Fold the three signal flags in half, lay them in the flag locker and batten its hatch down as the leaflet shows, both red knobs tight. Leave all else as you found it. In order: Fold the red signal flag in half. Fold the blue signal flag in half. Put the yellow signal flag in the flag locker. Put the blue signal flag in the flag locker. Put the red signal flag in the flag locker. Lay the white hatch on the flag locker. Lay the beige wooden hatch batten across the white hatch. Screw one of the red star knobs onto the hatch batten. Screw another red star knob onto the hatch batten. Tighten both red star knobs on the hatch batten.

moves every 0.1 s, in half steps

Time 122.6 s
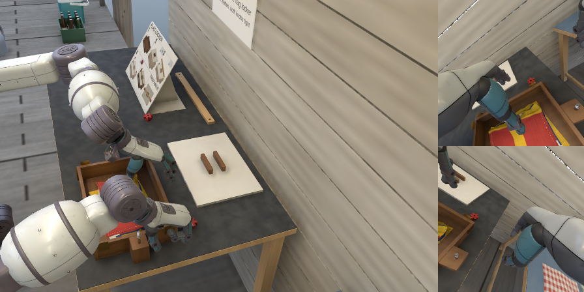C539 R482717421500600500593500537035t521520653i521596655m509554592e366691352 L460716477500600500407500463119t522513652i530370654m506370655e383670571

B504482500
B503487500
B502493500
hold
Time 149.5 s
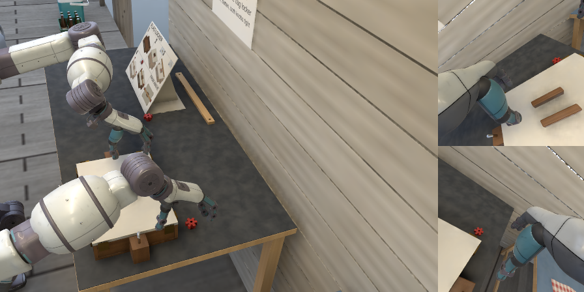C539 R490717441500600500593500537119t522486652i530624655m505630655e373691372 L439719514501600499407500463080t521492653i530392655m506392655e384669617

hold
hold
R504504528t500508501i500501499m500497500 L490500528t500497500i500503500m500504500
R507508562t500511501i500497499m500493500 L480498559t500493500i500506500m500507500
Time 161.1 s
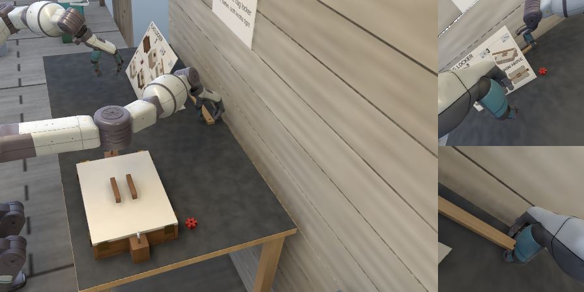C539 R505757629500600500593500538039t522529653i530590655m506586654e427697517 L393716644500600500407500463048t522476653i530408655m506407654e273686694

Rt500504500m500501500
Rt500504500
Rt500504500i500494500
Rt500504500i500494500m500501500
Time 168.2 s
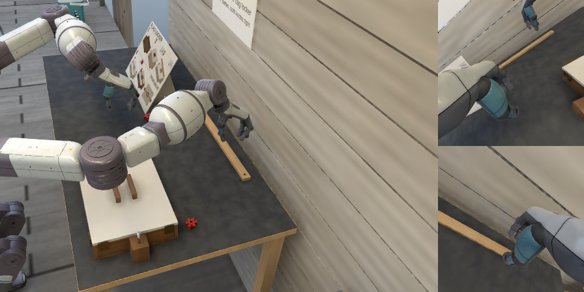C539 R528730560498600499592502539049t521523653i530592654m506593654e433685461 L419720583500600501408500461048t522476653i530408655m506407654e339676674

R487508518502500500500 L603516469500500498500e570508451
L618516517e538510472
L624516546e524518484
Re500494500 L623516555e522518485
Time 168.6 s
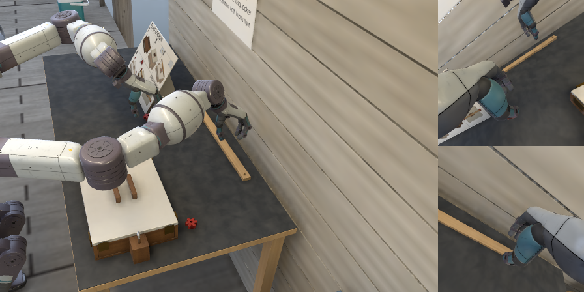C539 R526731562499600500592501539049t521523653i530592654m506593654e433686461 L443723582500600501408500461048t522476653i530408655m506407654e351678666

L623516555e524518482
L623510555e532514473
R498504500 L621516555e538518468
L624516557e537518466
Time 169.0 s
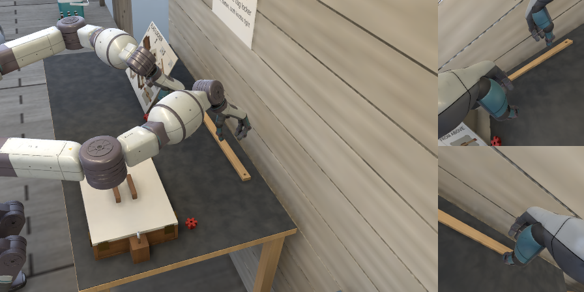C539 R526731562499600500592501539049t521523653i530592654m506593654e433685461 L468726592499600500408499461048t522476653i530408655m506407654e358681660

L626514556e541516460
L621514555e547514451
L613514552e545514449
L602512548e545514447
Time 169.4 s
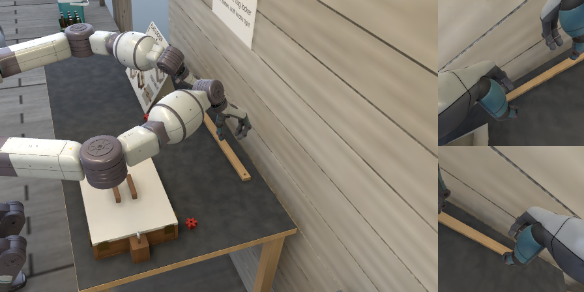C539 R526731562499600500592501539049t521523653i530592654m506593654e433685461 L497730603499600500408499461048t522476653i530408655m506407654e369684649

L579510539e534510457
L555506530
L527502520
L508500511
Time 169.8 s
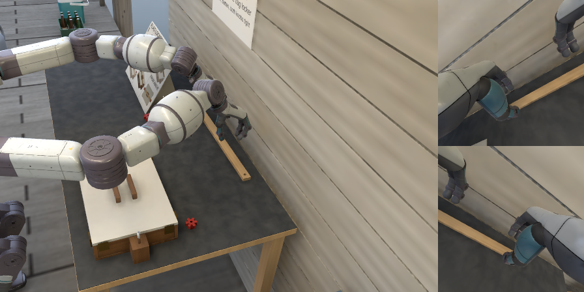C539 R526731562499600500592501539049t521523653i530592654m506593654e433685461 L507731607500600500408500461048t522476653i530408655m506407654e375685641

hold
hold
hold
hold
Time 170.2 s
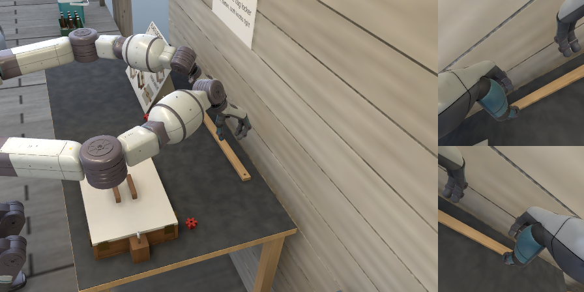C539 R526731562499600500592501539049t521523653i530592654m506593654e433685461 L507731608501600500408501461048t522476653i530408655m506407654e374685641

R506526501 L507526503
R513552504 L513552506
R517576508 L517576508
R519582507 L518580510e509534491
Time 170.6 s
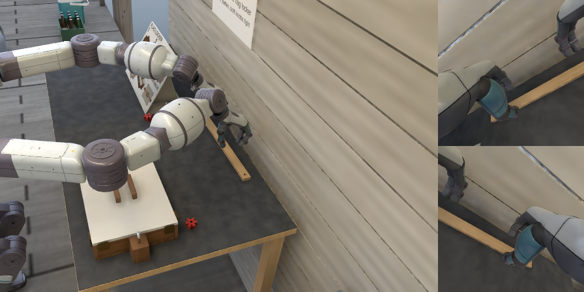C539 R529742563498600499592502539049t521523653i530592654m506593654e433689463 L509742609501600500408501461048t522476653i530408655m506407654e375691640

R513576506 L511578506
R507564503 L507564503
R502550500 L502552500
R500540500 L500538500
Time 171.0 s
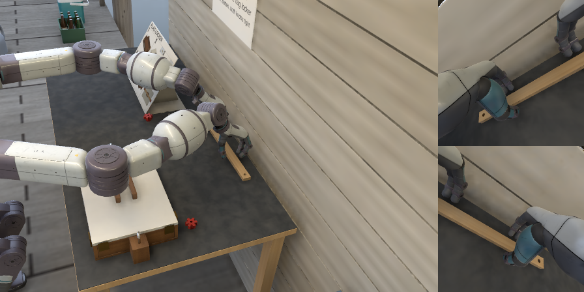C539 R530755564498600499592502539049t521523653i530592654m506593654e434696465 L511755610501600500408501461048t522476653i530408655m506407654e376698639

R500522500 L500522500
hold
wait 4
R500504500
R500508500
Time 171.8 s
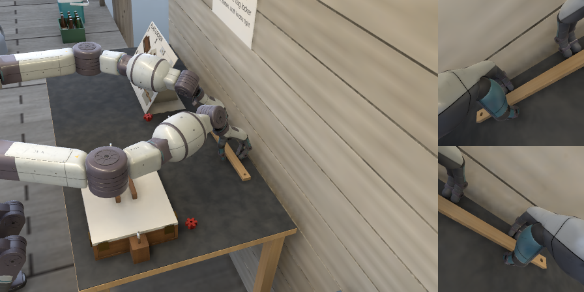C539 R530757564499600500592501539049t521523653i530592654m506593654e434697465 L511756610501600500408501461048t522476653i530408655m506407654e376699639

hold
Ri500500501 Lt499500501
hold
hold
Rt500501500i500498500m500499500 Lt500498500i500502500m500501500
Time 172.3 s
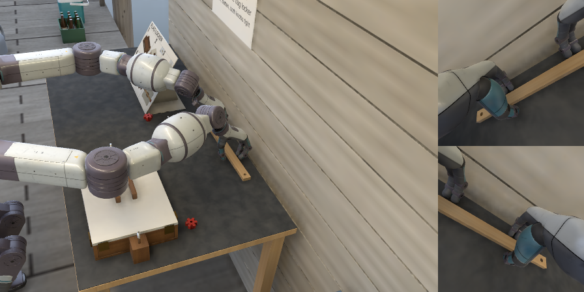C539 R530757564499600500592501539049t521523653i530592655m506593654e433697465 L511756609501600500408501461048t521476654i530408655m506407654e376699638

Rt500505500i500495499m500496500 Lt500495500i500505500m500504500
Ri500494499 Lt500494499i500505500
Ri500494500m500496501 Li500505500m500504500
Rt500503500m500496500 Lt500493499i500505500m500504500
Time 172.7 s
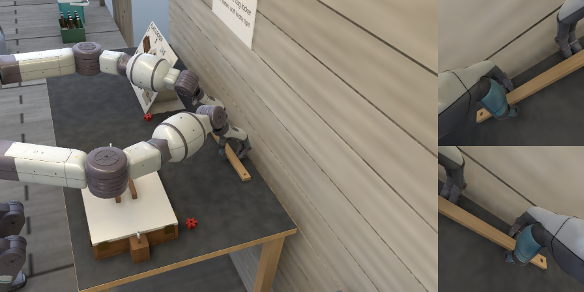C539 R530757564499600500592500539041t521528653i530590655m506588655e434697465 L510756609501600500408501461040t521473653i530414655m506412654e376699638

Rt500503500i500495500m500495500 Li500505500m500504500
Rt500503500i500493499m500495500 Lt500495500i500501500m500504500
Rt500503500m500495500 Lt500495500i500499500m500504500
Rt500503500i500493499m500495500 Lt500494500m500504500
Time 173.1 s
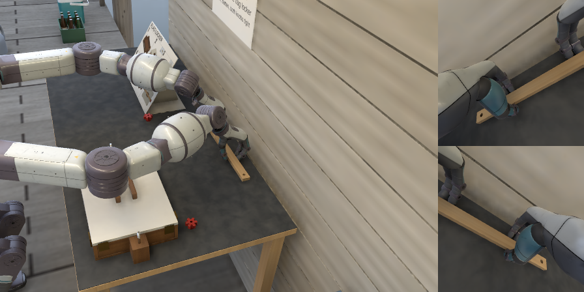C539 R530757564499600500592500539033t521531653i530586655m506583655e434697465 L510756609501600500408501461036t521472654i530415655m506417654e376699638

Rt500504500m500501500 Lt500493500m500504501
Rt500499500i500495500m500502500 Lt500492499m500505500
Ri500495500 Lt500491499m500499500
Ri500495500 Lt500496499i500502500m500501500
Ri500494500 Lt501485496i500509498m500505498
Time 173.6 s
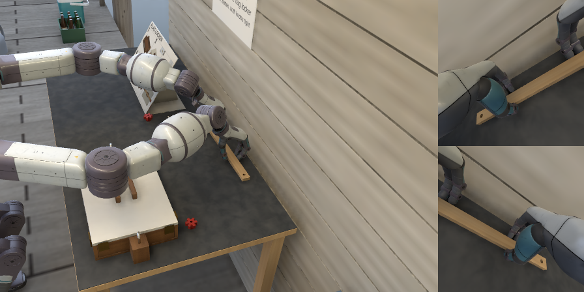C539 R530757564499600500592501539033t521531653i530584655m506584655e434697465 L510756609501600500408501461032t521469654i530415655m506418655e376699639

Ri500493499 Lt502475493i500515496m500510497
Ri500492499 Lt503468489i500518494m500512495
Rt500501500i500496499m500499500 Lt503469490
Rt501512497i500490497m500496498
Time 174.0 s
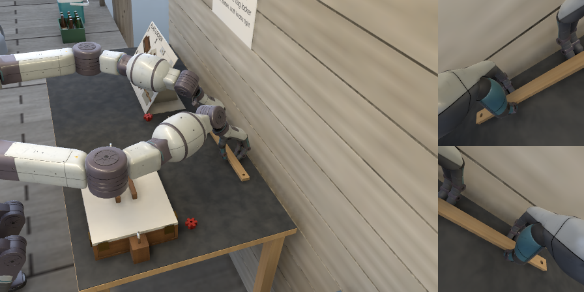C539 R530757564499600500592500539031t521531653i530581655m506583655e434697465 L510756609501600500408501461026t521466653i530420654m505420654e376699639

Rt502523494i500483494m501492497
Rt503530491i500478493m501490497
Ri499478492
hold
hold
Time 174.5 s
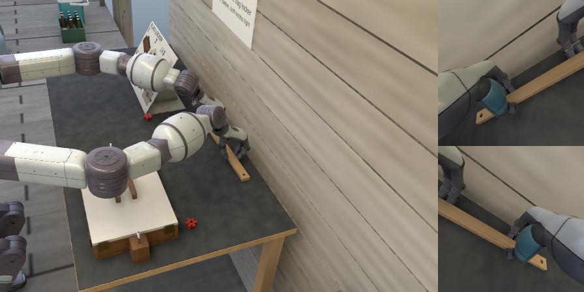C539 R530757564499600500592501539026t521534653i529580655m506581654e434697465 L510756609501600500408501461026t521466653i530420654m505420654e376699639

hold
R500482500 L502478502
R500452500 L502448502e500468502
R500416500 L500414502e500450502
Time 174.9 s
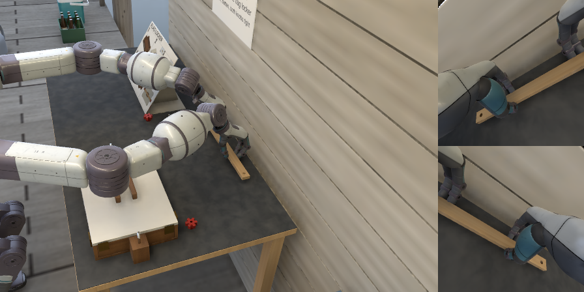C539 R530755564499600500592501539026t521534653i529580655m506581654e434695465 L511754610501600500408501461026t521466653i530420654m505420654e376696639

R498398498 L496398499e504446497
R497390496 L495390497e499446496
R493396491 L495396493e501448494
R478412473 L480412475
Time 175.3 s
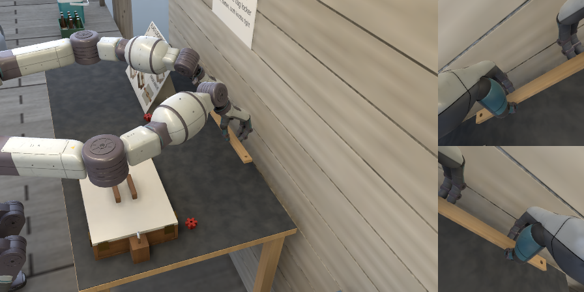C539 R530731563499600500592501539026t522534653i529580655m506581654e433685464 L510730609501600500408501461026t521466653i530420654m505420654e376685638

R461434453 L461432453
R444458434 L444458434
R434480423 L434480425e485480520
R431498419500502502500 L431496419e488484516
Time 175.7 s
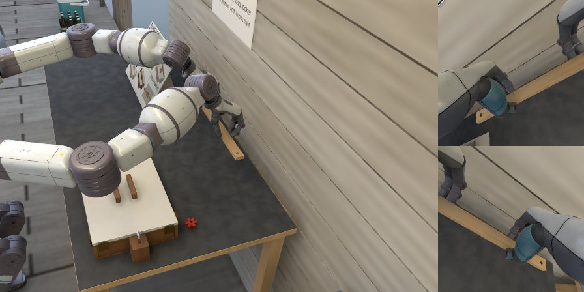C539 R519721550500600500592500539026t522534653i529580654m506581654e430681447 L499720596502600501408502461026t521466653i530420654m505420654e373680642

R431504419 L433500419e490488512
R429504419 L432504421e495494507
R429502419 L432502421e498496502
R429502419 L429502419e502496498
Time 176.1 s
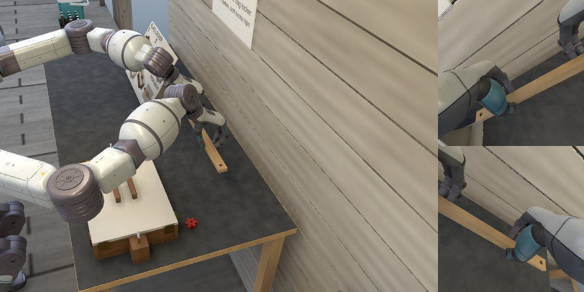C539 R504721534500600500593500538026t522534653i529580654m506581654e422683425 L485720580502600501408502461026t521466653i530420654m505420654e371678645

R431500419e453500412 L431500417e503492493
R431500419e449500415 L431500417500502502500e504486489
R429500419e445504417 L431500417e508486485
R429502417e442512420 L431500419e512494482
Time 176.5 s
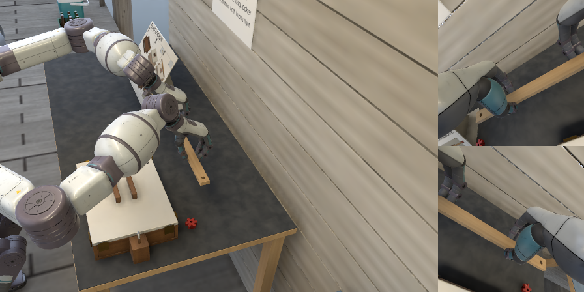C539 R489721517500600500593500538026t522534653i529580654m506581654e411683406 L470720563502600501407502462026t520466653i530420654m505420654e372675643

R431504419e438510422 L431502417e515496478
R431502419 L431500419t505470490m501513495e516492473
R429500419 L431500419e518488469
R429500419500502502500 L431502419e519492467
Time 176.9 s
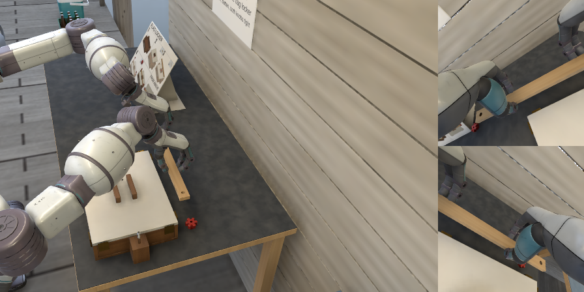C539 R474721500500600500593500538026t522534653i529580654m506580654e396686389 L456720546502600501407502462026t521466653i530420654m506420654e375674638

R431500419 L431502417e521490463
R431500419 L431500417498500502500e524488454
R432500421 L431500417e525490450
R432502421 L431502419e525486448
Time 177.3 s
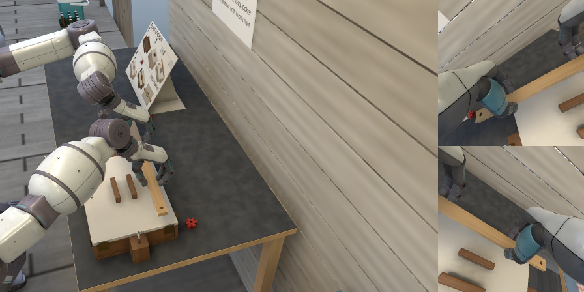C539 R460721482500600500593500537026t521534653i529580654m506580654e378689375 L441720529501600501407501463026t521466653i530420654m506420654e379672629

R434500425 L436500421e516450441
R442506436 L443506432e512454448
R454514448 L454514446e514484458
R476524473 L475524469e512506474
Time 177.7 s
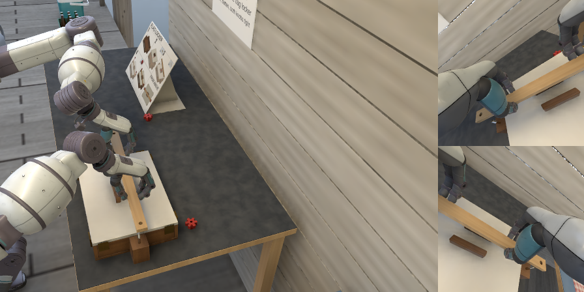C539 R447722468500600500593500537026t521534653i529580654m506580654e360693366 L429721515501600501407502463026t521466653i530420654m506420654e382665619

R493532491 L492532489e508516489
R500522502 L502522500e504510497
hold
hold
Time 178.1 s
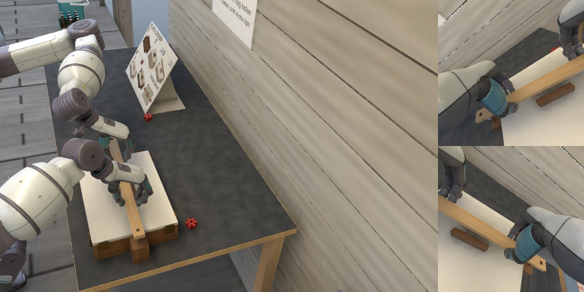C539 R447727467499600499593501537026t521534653i529580654m506580654e358693365 L428725514501600501407501463026t521466653i530420654m506420654e383666618

L497502496500500500500
hold
hold
R500498500
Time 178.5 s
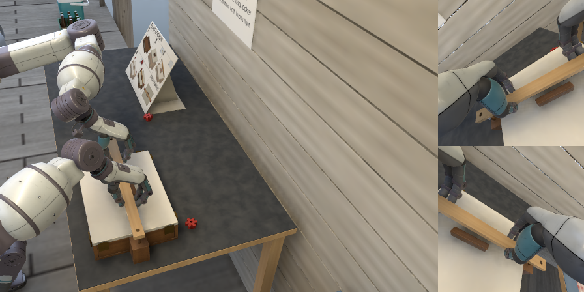C539 R446727467499600499593501537026t521534653i529580654m506581654e358693365 L428726514501600501407501463026t521466653i530420654m506420654e384666617

R502500498 L499500494
R505502495 L499502490
R505504495 L499504490
R506506497t502528491i501479494m500492497 L499506492
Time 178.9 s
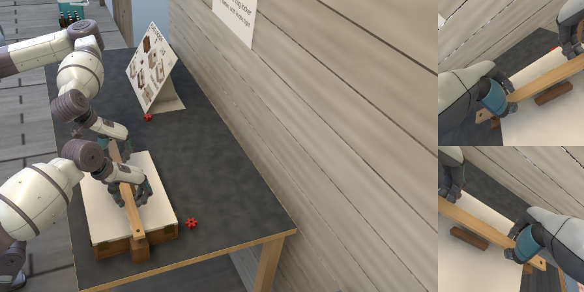C539 R446727467499600499593501537026t521534653i529580654m506580654e357693365 L427726513501600501407501463026t521466653i530420654m506420654e384667617

R506510497 L501508494
R506512497 L501512494
R504516497 L501512494
R504516497 L501512494
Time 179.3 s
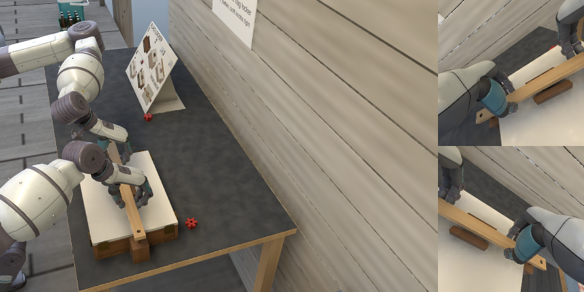C539 R447728467499600499593501537026t522533653i531579655m506580654e357693365 L427728513501600501407501463026t521466653i530420654m506420654e384668616

R504516497 L503512493t506470491i499516495
R502516498 L503510493
R501518496 L503512493
R501518496 L503512493
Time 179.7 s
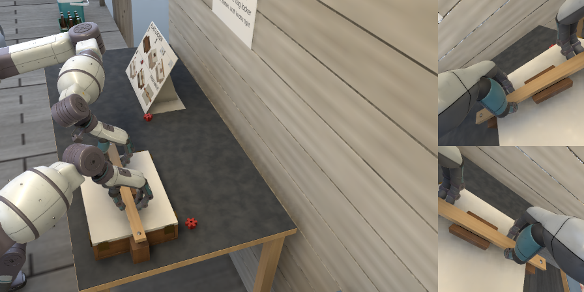C539 R447731467499600500593501537026t522534653i531579655m506580654e357694364 L427731513501600501407501463026t521466653i529420654m506420654e385669616

R502500498 L502500498500500500500
L501496496
hold
hold
hold
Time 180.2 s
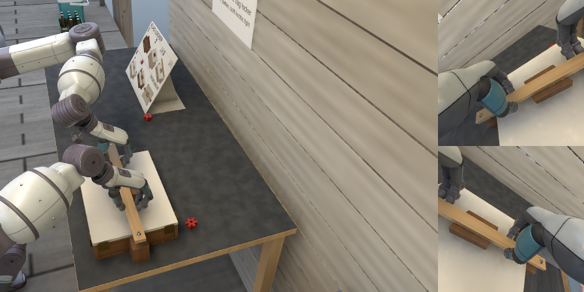C539 R447731467499600500593501537026t522533653i531579655m506580654e357694364 L427730513500600501407501463026t521466653i529420654m506420654e385670616

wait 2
R504504497 L503504493
R503508495 L503508493
R503512495 L503512493
R504512497 L503516493
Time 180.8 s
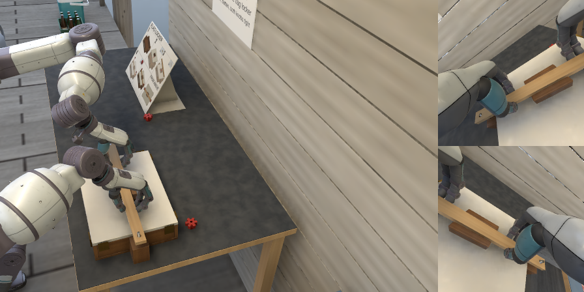C539 R447733467499600500593501537026t522533653i531579655m506580654e356694364 L427731513501600501407501463026t521466653i529420654m506420654e385670616

R504512497 L503518493
R502500498 L502500498
L501494496
hold
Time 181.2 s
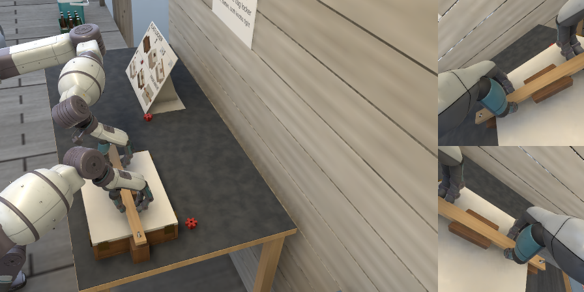C539 R447733467499600500593501537026t522533653i531579655m506580654e356694364 L427732513500600501407501463026t521466653i529420654m506420655e385671617

R501500496
hold
hold
R501488496 L503486492
R501472496 L503474492
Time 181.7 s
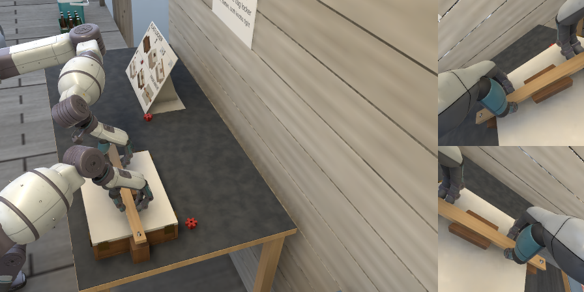C539 R447731467499600500593501537026t522533653i531579655m506580654e356694364 L427731513500600501407501463026t521466653i529420654m506420655e385670616

R503466495 L501464494
R504468497 L501466494
R502474498 L501482494
hold
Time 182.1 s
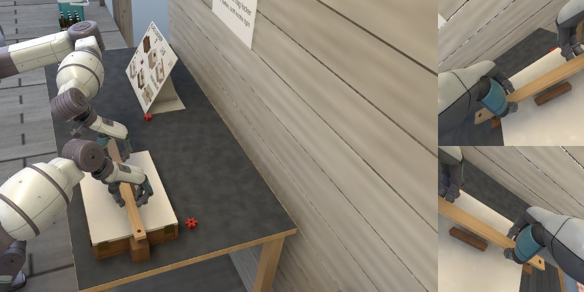C539 R447727466499600500593501537026t522533653i531579655m506580654e357693365 L427725513500600501407501463026t521466653i529420654m506420654e384668616

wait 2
Rt502529490
R505498493 L502504490
R507500491 L502506486
R508502487 L504508483
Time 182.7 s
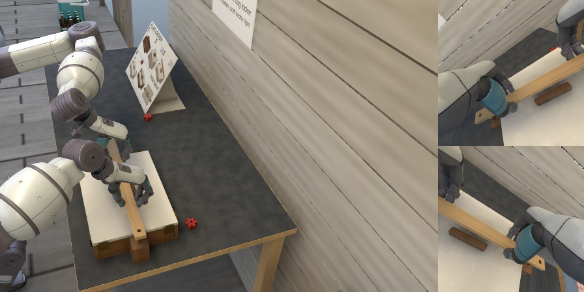C539 R447727466499600499593501537026t523533653i531579655m506580654e357693365 L427725513500600501407501462026t520466653i529420654m506420655e384668616

R508504487 L504510483
R501502496 L501500496500500500500
hold
hold
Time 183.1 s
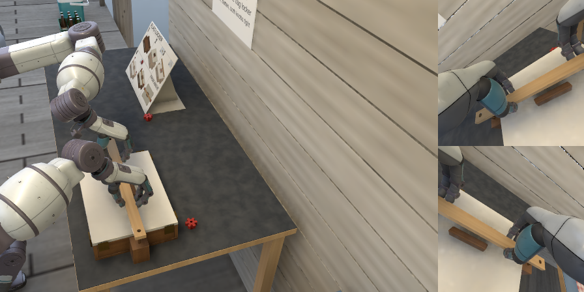C539 R447727466499600500593501537026t523533653i531579655m506580654e357693364 L427725513500600501407501462026t520466653i529420654m506420655e385668616

hold
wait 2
R507502491 L502504488
R508502487 L504508483
R510502486 L506506485t508470490m501514494
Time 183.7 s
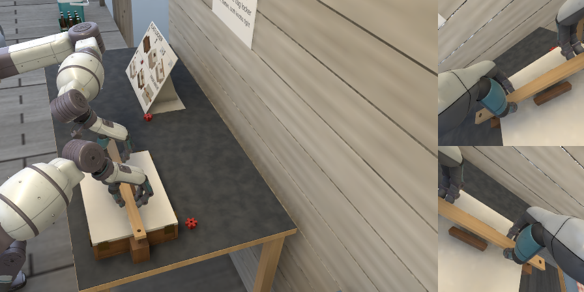C539 R447727466499600499593501537026t523533653i531579655m506580654e357693364 L427726513500600502408501462026t519466653i529420654m506419655e385668615

R512502488 L508504487
R511502492 L506504489
R507502493 L502504490t505470490m500512496
R505500493 L499502490
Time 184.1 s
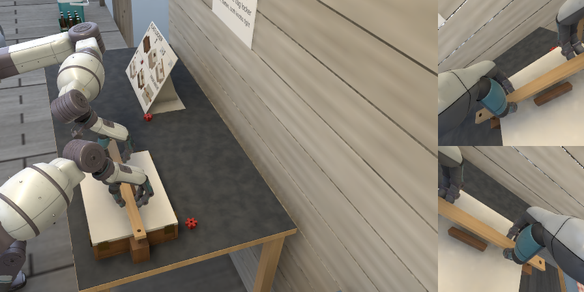C539 R447727466499600499593501537026t524532653i531578655m506579654e357693365 L428726513500600502407501462026t519466653i529420654m506419655e385669615

R503500492 L496502488
R500500488 L496502486e499486494
R500502486 L498502484e498476488
R504500483 L501502482500502500500e497470490
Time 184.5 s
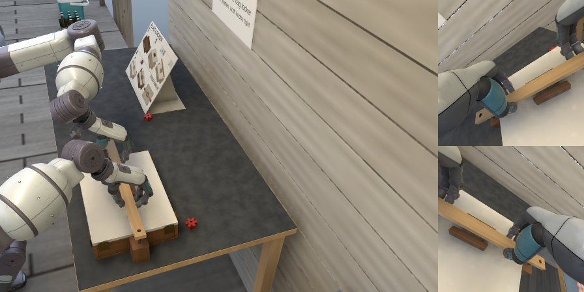C539 R447727466499600500593501537026t523533653i531579655m506580654e356693364 L427726512500600502408501462026t519466653i529419654m505419655e384666615

R508502483 L505502481e498474486
R512502482 L512502482e499484492
R514502484t499529491 L512502484
R517502489 L512504488
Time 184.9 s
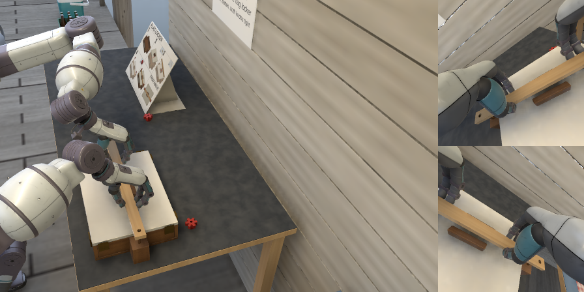C539 R447727466499600500593501537026t525533653i531579655m506580654e357694364 L427726512500600502407501462026t517465653i529419654m505419655e384663614

R515502494t500529491i498480492 L511502492
R510502497 L503504493
R504502497 L497502494
R499502496 L493502493
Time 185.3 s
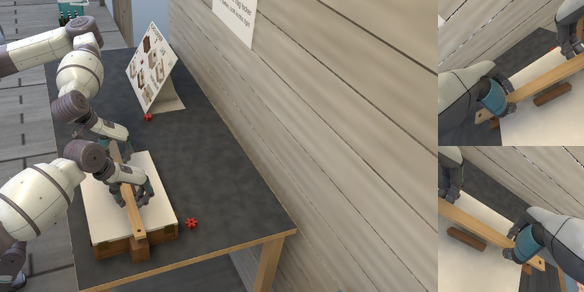C539 R448727466499600499593501537026t525532653i531578655m506579653e358693365 L428726512501600502407501463026t517465653i529419654m505419655e384663615

R497502494 L493502491
R497502490 L492502489
R498502486 L496502484
R502502484 L502502484
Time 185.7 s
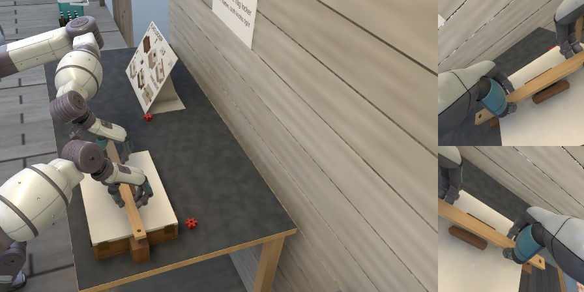C539 R447727466499600499593501537026t525533653i531579655m506580654e357693364 L426726512501600502407501462026t518465653i529419654m505419655e384663614

R506502483 L506502483
R508502489 L508502487
R509504493 L509504493
R509504493
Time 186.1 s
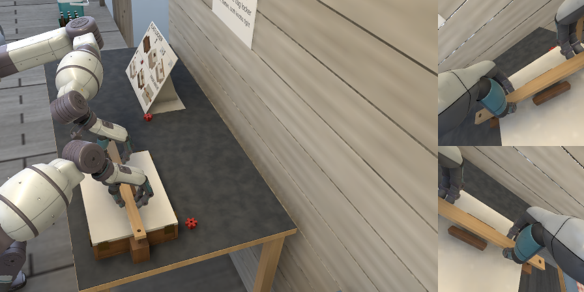C539 R447727466499600499593501537026t525533653i531579655m506580654e357693364 L427727512501600502407501462026t517465653i529419654m505419655e384663614

hold
R507502491
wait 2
R505504493 L502504490
R503506493 L503506492t506470490
R503510493 L503508492
